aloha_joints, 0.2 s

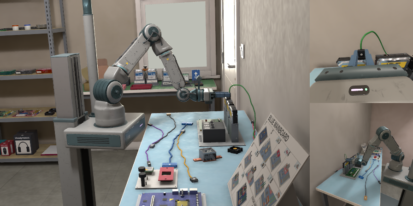R joints -63 46 -32 127 28 -67 13, 598 264 169, 98 18 -3, 18 -98 1, 21. Torso joints 541. Base. Camera 754 -1696 571, -26 94 -22, 97 25 -5
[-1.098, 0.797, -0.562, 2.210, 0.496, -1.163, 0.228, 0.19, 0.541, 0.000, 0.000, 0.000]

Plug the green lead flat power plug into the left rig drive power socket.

[-1.091, 0.818, -0.550, 2.205, 0.498, -1.153, 0.234, 0.00, 0.540, 0.000, 0.000, 0.000]
